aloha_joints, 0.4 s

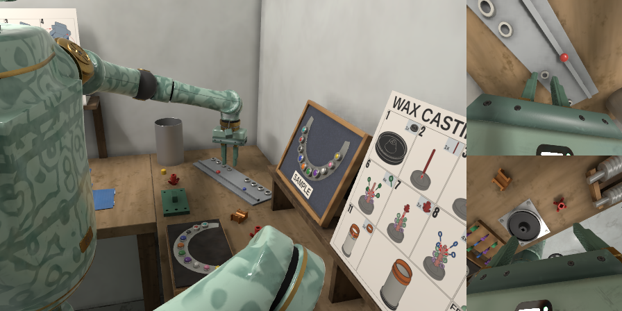R joints 61 59 -58 103 112 -116 81, 456 -341 962, 0 0 -100, -8 -100 0, 110. L joints 44 67 -48 62 105 -91 -91, 425 600 862, -1 -1 -100, -96 28 0, 27. Torso joints 366. Base. Camera 417 -593 1394, 2 92 -39, 100 -1 1
[0.774, 1.172, -0.841, 1.074, 1.827, -1.580, -1.584, 0.25, 1.059, 1.035, -1.013, 1.799, 1.962, -2.030, 1.420, 1.00, 0.366, 0.000, 0.000, 0.000]

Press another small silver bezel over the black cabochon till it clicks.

[0.762, 1.154, -0.842, 1.050, 1.811, -1.554, -1.605, 0.25, 1.059, 1.035, -1.013, 1.800, 1.962, -2.030, 1.420, 1.00, 0.366, 0.000, 0.000, 0.000]
